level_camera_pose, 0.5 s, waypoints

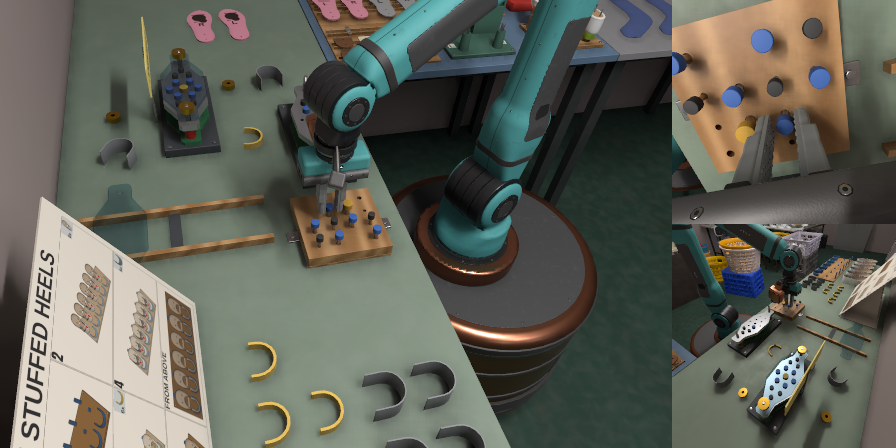R 38 697 714, 0 100 0, -97 0 -26, 19. Camera 1512, 5 72 69, 100 -7 0
R510674428500600500403500474019

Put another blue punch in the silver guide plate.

R509666429500600500403500474011
